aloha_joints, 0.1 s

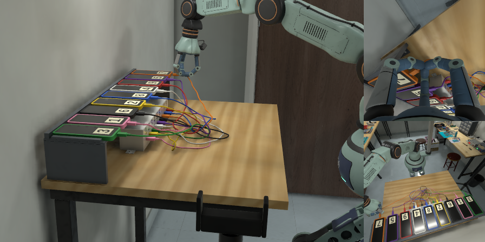R joints 35 54 38 13 75 -153, 579 -370 105, 13 4 -99, -44 90 -2, 0, tips 0 -8 132, 7 4 132, -6 4 132. Torso joints 198. Base. Camera 321 1302 474, 15 -94 -31, -99 -16 1
[0.604, 0.941, 0.664, 0.223, 1.304, -2.670, 0.00, 0.000, -0.008, 0.132, 0.007, 0.004, 0.132, -0.006, 0.004, 0.132, 0.198, 0.000, 0.000, 0.000]

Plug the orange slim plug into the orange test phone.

[0.597, 0.929, 0.689, 0.233, 1.284, -2.572, 0.06, 0.000, 0.007, 0.120, -0.013, -0.007, 0.113, 0.014, -0.008, 0.112, 0.198, 0.000, 0.000, 0.000]
